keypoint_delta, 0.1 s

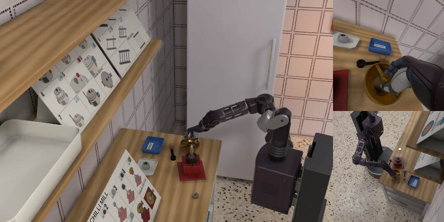R 96 1221 1617, -20 95 -24, -76 0 65, 21, tips 13 22 104, 20 56 105, 5 56 105, -8 35 47, -18 35 43. Base. Camera 1281, -1 53 85, 100 3 0

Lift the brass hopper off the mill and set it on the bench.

R499502497491501514513500495t502518494i499490497m500492497r500500500l500500500 B500500500
